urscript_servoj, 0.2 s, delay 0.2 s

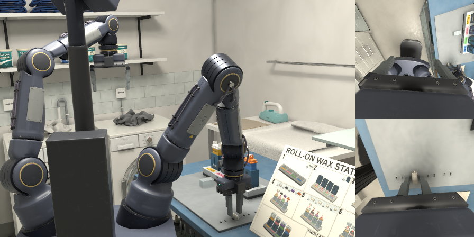R joints -41 -20 -104 133 -54 34 -43, 137 -451 39, 0 0 -100, 35 -94 0, 28. L joints -50 34 2 49 -14 113 48, 373 -55 457, 0 0 -100, 0 -100 0, 110. Torso joints 576. Base. Camera -1096 -148 622, 98 -10 -20, -11 -99 -4
servoj([-0.7172, -0.3434, -1.8088, 2.3230, -0.9383, 0.5936, -0.7582]) # right
rq_move(191) # right
servoj([-0.8794, 0.5935, 0.0289, 0.8512, -0.2489, 1.9672, 0.8406]) # left
rq_move(0) # left
set_torso([0.576])
set_base([0.000, 0.000, 0.0000])

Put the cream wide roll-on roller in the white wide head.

servoj([-0.7987, -0.3722, -1.8916, 2.3217, -1.0058, 0.5828, -0.6993]) # right
rq_move(226) # right
servoj([-0.8790, 0.5926, 0.0289, 0.8521, -0.2488, 1.9671, 0.8401]) # left
set_base([0.000, 0.000, 0.0001])
